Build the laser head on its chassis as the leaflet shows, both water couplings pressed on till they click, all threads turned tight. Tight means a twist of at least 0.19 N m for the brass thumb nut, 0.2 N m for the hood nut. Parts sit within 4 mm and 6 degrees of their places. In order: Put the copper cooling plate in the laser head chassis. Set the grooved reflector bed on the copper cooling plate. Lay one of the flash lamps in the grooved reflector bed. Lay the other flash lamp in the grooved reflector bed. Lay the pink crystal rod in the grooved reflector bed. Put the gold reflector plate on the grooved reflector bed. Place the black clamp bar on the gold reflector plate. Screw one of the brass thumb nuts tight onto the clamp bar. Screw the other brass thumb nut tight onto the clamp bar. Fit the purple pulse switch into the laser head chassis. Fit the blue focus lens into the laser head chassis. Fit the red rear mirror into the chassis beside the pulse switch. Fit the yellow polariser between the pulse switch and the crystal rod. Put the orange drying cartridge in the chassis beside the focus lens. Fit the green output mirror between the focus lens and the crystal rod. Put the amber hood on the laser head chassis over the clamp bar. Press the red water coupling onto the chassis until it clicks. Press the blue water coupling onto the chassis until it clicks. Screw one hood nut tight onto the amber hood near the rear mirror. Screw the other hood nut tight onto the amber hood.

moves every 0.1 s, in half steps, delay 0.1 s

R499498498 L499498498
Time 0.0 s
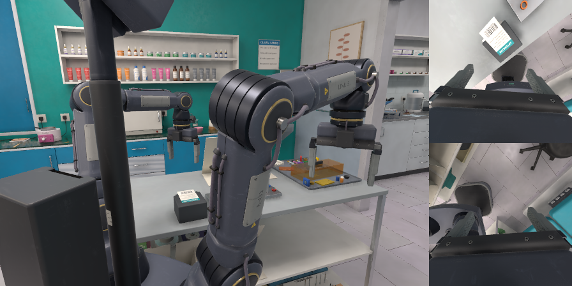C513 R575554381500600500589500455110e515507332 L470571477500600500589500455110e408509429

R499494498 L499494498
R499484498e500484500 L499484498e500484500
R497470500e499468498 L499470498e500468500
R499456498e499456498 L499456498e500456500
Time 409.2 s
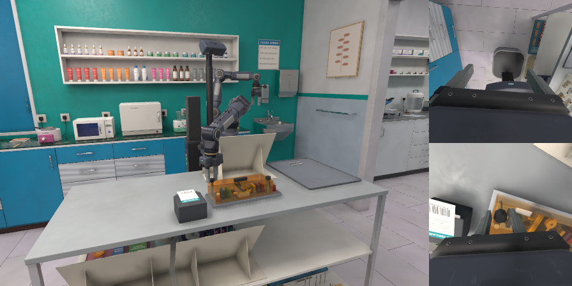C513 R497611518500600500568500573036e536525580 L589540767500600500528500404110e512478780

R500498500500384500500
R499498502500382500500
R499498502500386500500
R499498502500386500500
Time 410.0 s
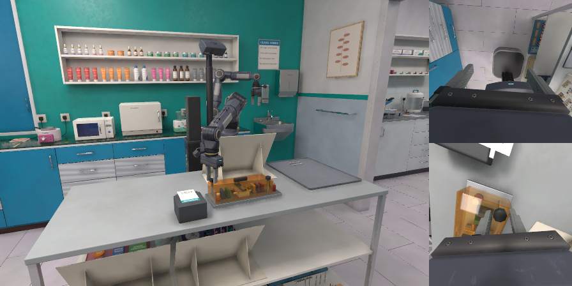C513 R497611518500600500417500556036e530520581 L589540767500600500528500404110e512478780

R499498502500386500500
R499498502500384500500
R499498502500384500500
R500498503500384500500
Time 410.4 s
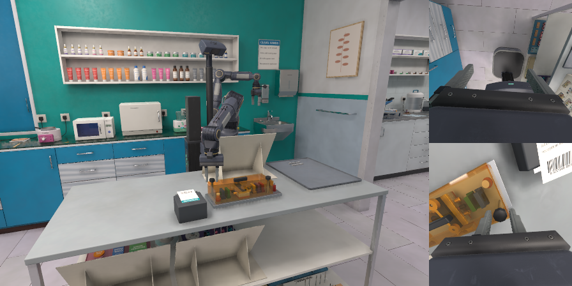C513 R497611518500600500403500477036e526518582 L589540767500600500528500404110e512478780

R499498502500386500500
R499498502500384500500
R499498502500382500500
R499498502500386500500
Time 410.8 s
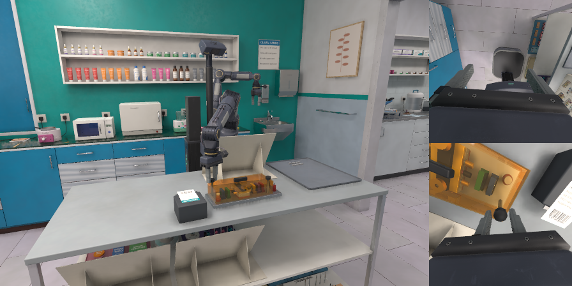C513 R497611518500600500451500413036e522517583 L589540767500600500528500404110e512478780

R499498502500386500500
R500498500500384500500
R502498501498392499483
R500498503498430499500
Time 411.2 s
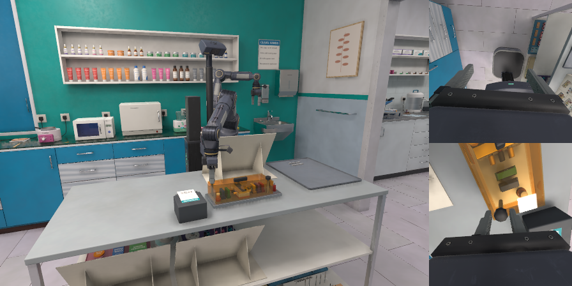C513 R497611518500600500521500402036e519516584 L589540767500600500528500404110e512478780

R498498503500472500500
hold
hold
hold
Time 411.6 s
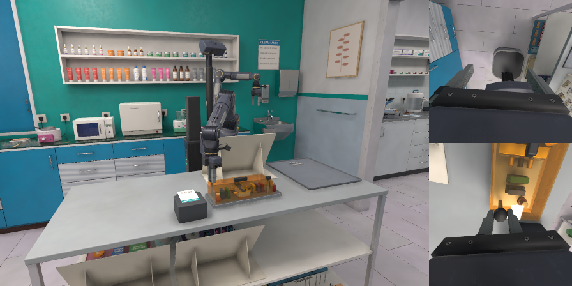C513 R497611517500600500550500414027e517516584 L589540767500600500528500404110e512478780

hold
R499500504500500500490
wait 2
R498500503500548500500
R498500503500594500500
R498500503500616500500
R498500503500616500500
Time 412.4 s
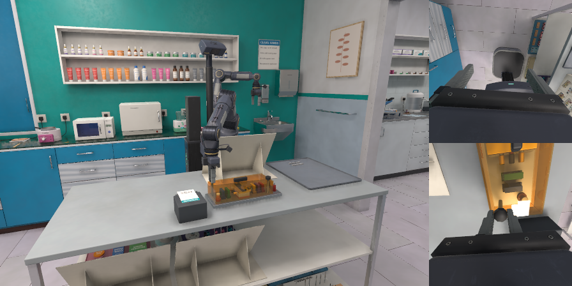C513 R497611517500600500512500401027e520516584 L589540767500600500528500404110e512478780

R498500503500618500500
R498500503500616500500
R498500503500616500500
R498500503500614500500
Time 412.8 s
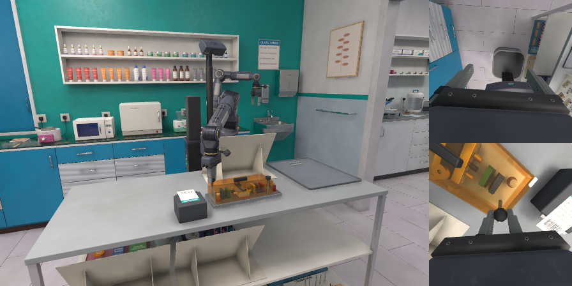C513 R497611517500600500435500424027e524518583 L589540767500600500528500404110e512478780

R498500503500618500500
R498500503500616500500
R498500503500614500500
R498500503500616500500
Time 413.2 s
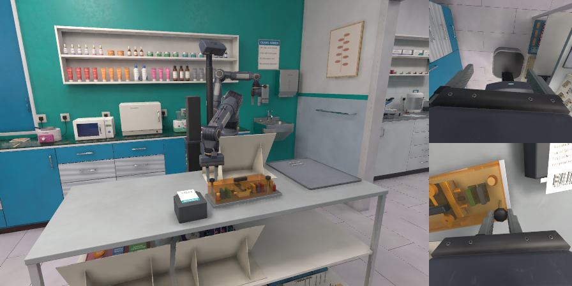C513 R497611517500600500400500496027e528519582 L589540767500600500528500404110e512478780

R498500503500618500500
R498500503500616500500
R498500503500614500500
R498500503500616500500
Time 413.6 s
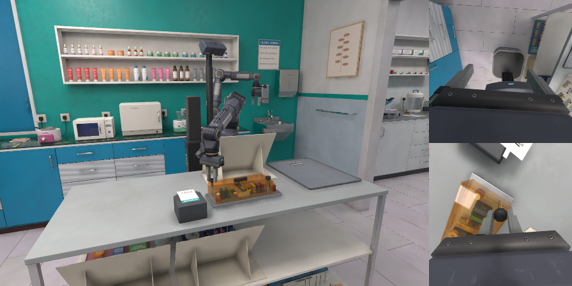C513 R497611517499600500422499563027e531521581 L589540767500600500528500404110e512478780

R498500503500616500500
R498500503500614500500
R498500503500618500500
R498500503500618500500
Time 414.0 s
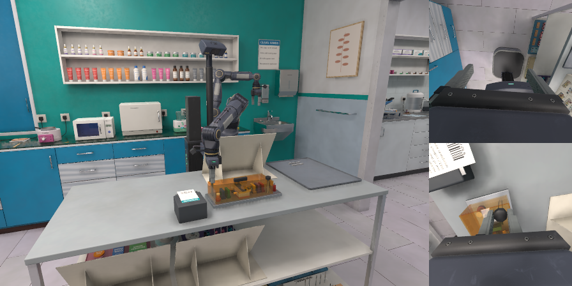C513 R497611517500600501493499600027e534523580 L589540767500600500528500404110e512478780

R498500503500616500500
R498500503500606500510
R498500503500570500500
R498498503500522500500
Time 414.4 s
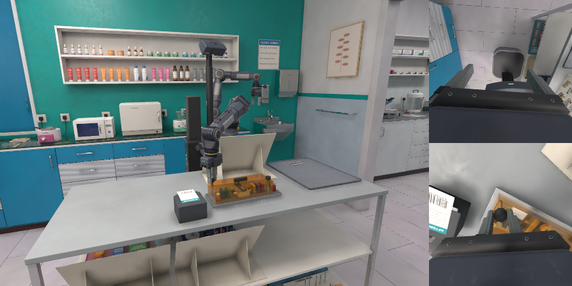C513 R497611517500600501573499568027e537526579 L589540767500600500528500404110e512478780

R499498502500460500500
R499498502500412500500
R499498502498390499500e492494501
R499498502500384500500
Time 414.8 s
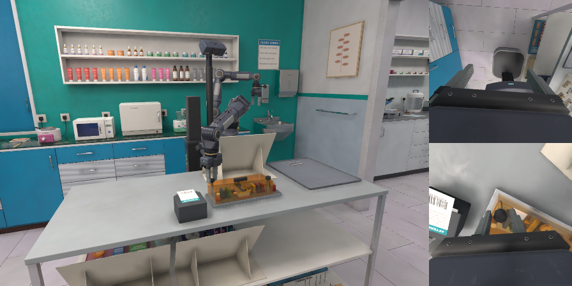C513 R497611518500600501545499589037e535525580 L589540767500600500528500404110e512478780

R500498503500384500500
R500498500500382500500
R499498502500386500500
R499498502500384500500
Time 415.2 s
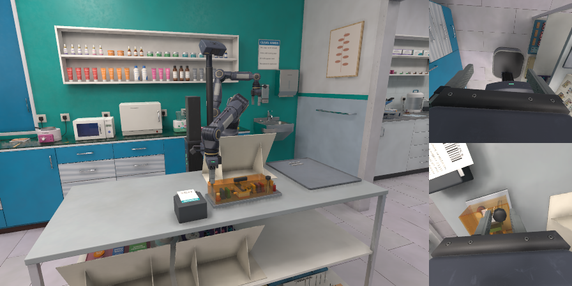C513 R497611518500600501475499597037e534523580 L589540767500600500528500404110e512478780

R499498502500384500500
R499498502500384500500
R499498502500384500500
R499498502500386500500
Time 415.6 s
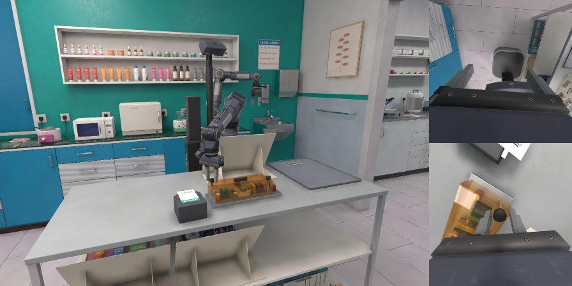C513 R497611518499600500412499547037e530521581 L589540767500600500528500404110e512478780

R499498502500382500500
R499498502500384500500
R500498503500382500500
R499498502500386500500
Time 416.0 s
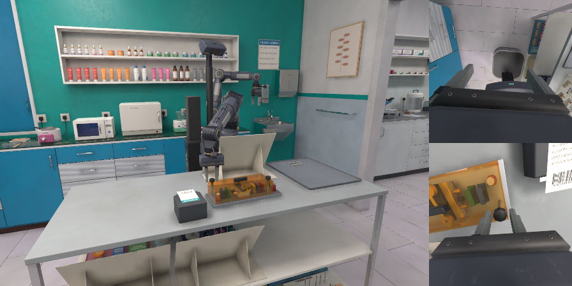C513 R497611518500600500410500457037e525518583 L589540767500600500528500404110e512478780

R499498502500386500500
R499498502500386500500
R499498502500384500500
R500498500500384500500
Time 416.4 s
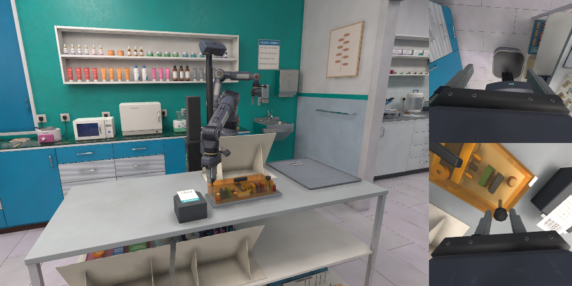C513 R497611518500600500469500405037e521517583 L589540767500600500528500404110e512478780

R499498502500384500500
R500498503500392500483
R499498502500428500500
R499498502500470500500
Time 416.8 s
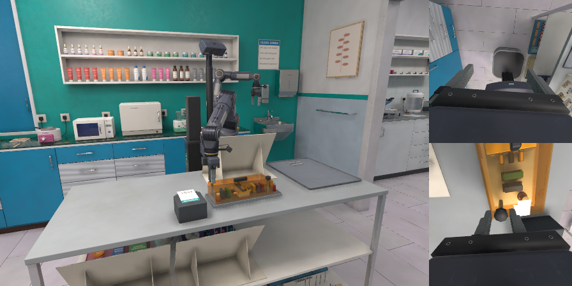C513 R497611518500600500545500411037e517516584 L589540767500600500528500404110e512478780

hold
hold
hold
hold
R499498504500500500500
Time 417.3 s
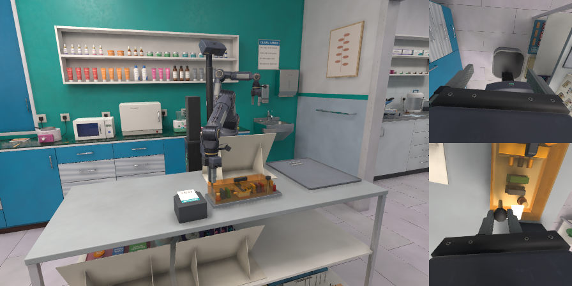C513 R497611517500600500550500413027e517516584 L589540767500600500528500404110e512478780

R499498504500500500490
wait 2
R499498504500546500500
R499498504500592500500
R499498504500614500500
R498498503500616500500
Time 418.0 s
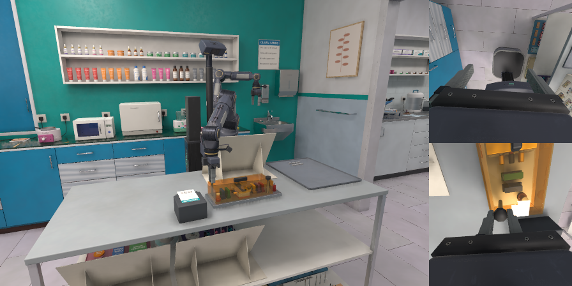C513 R497611517500600500513500401027e520516584 L589540767500600500528500404110e512478780

R498498503500620500500
R498498503500620500500
R498498503500618500500
R498498503500618500500
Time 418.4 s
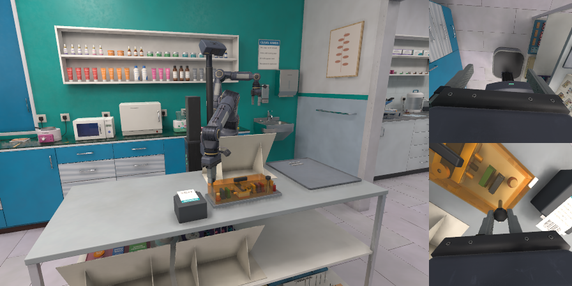C513 R497611517500600500436500424027e524518583 L589540767500600500528500404110e512478780

R498498503500618500500
R498498503500618500500
R498498503500616500500
R498500503500616500500
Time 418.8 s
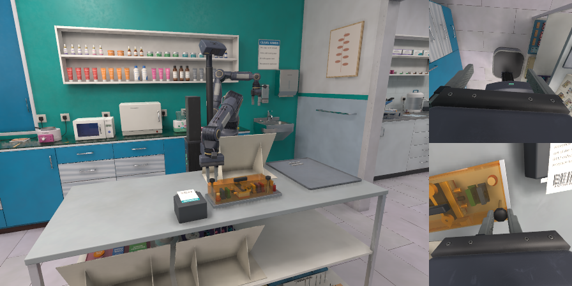C513 R497611518500600500400500496027e528519582 L589540767500600500528500404110e512478780

R498500503500618500500
R498500503500616500500
R498500503500616500500
R498500503500616500500
